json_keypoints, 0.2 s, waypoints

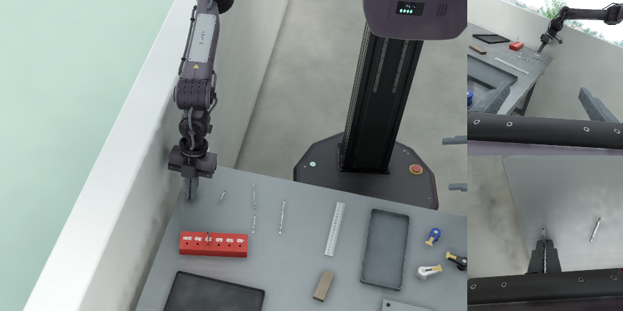R 496 -551 16, 27 -5 -96, 19 98 0, 3. L 438 79 111, 3 -99 -11, -97 -6 25, 110. Camera 1531 -391 1437, -63 -3 -77, -6 100 1
{"right": {"points": [463.7, -544.3, 131.6, 494.0, -562.0, 16.2, 498.4, -539.7, 16.2]}, "left": {"points": [433.9, 198.0, 124.0, 375.3, 74.8, 127.2, 500.9, 82.7, 94.6]}}

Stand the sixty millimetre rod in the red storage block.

{"right": {"points": [467.2, -525.7, 143.2, 501.8, -548.1, 30.1, 503.5, -528.2, 28.4]}, "left": {"points": [433.9, 197.9, 124.0, 375.3, 74.7, 127.3, 500.9, 82.7, 94.8]}}
